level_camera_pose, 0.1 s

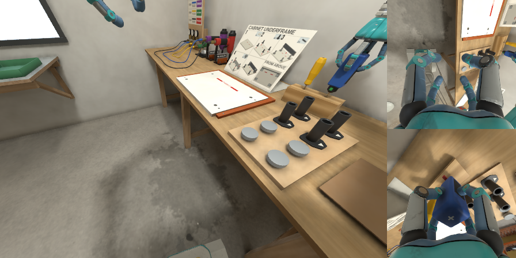R 538 136 470, 0 100 1, -85 1 -52, 35, tips 0 -24 122, 23 0 122, 0 24 122, -25 0 122. L -133 -2 352, 40 90 17, 30 -30 90, 56, tips 0 34 123, 34 0 123, 0 -35 123, -35 0 123. Base. Head -15 42. Camera 324, 0 67 74, 100 0 0
R634534368500600501415501448035t500500500i500500500m500500500r500500500 L467500338540590517530470590056t500500500i500500500m500500500r500500500 B500500500 E500500

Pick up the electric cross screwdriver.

R635533368500600501415501448020t500537470i453500449m500452451r549500451 Lt500501500i501500499 E501500
